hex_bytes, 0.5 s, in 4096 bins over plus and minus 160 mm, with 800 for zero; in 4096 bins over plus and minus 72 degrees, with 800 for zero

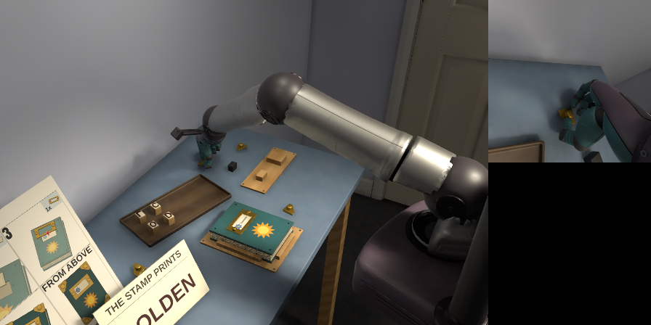R -116 883 1225, 0 100 0, -28 0 96, 10, tips 18 29 106, 17 65 108, 6 43 74, -10 40 66, -22 39 60. Base. Camera 887, 0 58 81, 100 0 0

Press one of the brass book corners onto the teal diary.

800800800800800800FD87FF8497FC80F786801800800800800800800800800800800800800
